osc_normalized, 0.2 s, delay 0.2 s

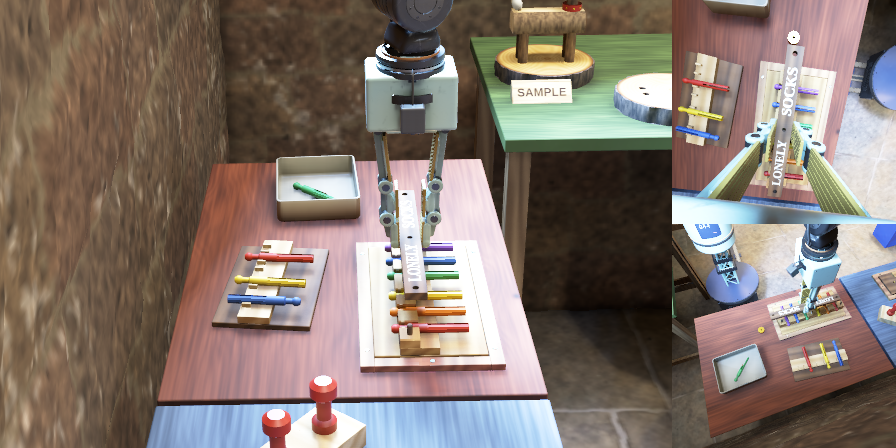R 866 309 106, -1 -1 -100, -100 0 1, 29. Camera 957 1703 837, 1 -89 -46, -100 0 -2

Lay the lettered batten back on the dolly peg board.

[0.011, 0.029, -0.029, 0.000, 0.000, 0.000, 0.74]
